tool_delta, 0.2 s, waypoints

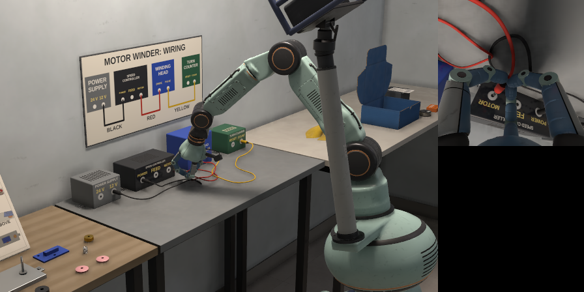R -116 785 2084, -25 94 24, -67 2 -74, 2, tips 0 -14 132, 0 1 131, -11 6 131. Base. Camera 1616, 0 31 95, 100 0 0

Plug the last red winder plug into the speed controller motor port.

R500501504500499501498t500504497i496497496m503498498
